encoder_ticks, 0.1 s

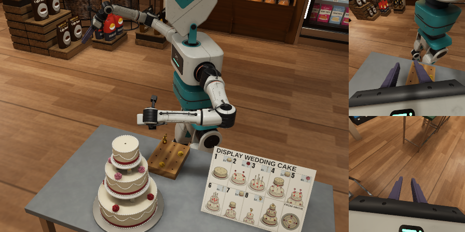R joints 105 71 -83 83 80 -75 19, 602 -505 1155, 62 -7 -78, -12 -99 0, 30. L joints 100 83 -100 100 138 -90 -86, 342 294 1044, -23 -70 -68, -96 26 6, 50. Torso joints 392. Base. Camera 637 1495 1979, -25 -77 -59, -96 29 4
3239,2856,1101,2991,2957,1200,2262,30,3184,2988,906,3190,3623,1027,1065,50,392,0,0,2048

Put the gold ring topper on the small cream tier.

3238,2856,1101,2992,2957,1201,2263,30,3157,2969,838,3237,3613,1079,972,50,393,0,0,2048
